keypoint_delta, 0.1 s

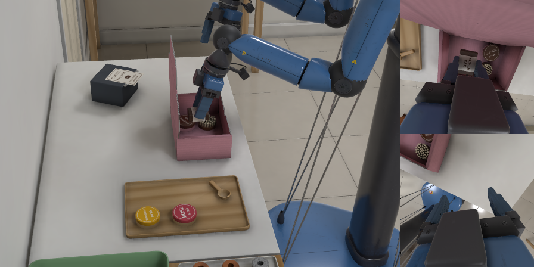R 65 915 1751, -26 93 -24, -68 0 73, 94. L 12 954 1440, -31 95 -4, -11 1 99, 39. Base. Camera 1072, 1 58 81, 100 -2 0

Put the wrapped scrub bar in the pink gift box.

R500500500 L498500514502500487499501517
